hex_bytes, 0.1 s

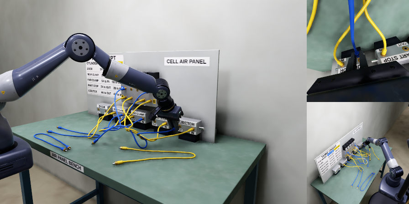R 97 318 990, 31 86 41, -79 -1 61, 12. Base. Camera 390, 0 20 98, 100 1 0

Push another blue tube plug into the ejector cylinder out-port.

7C780281E800800800FF6800800800
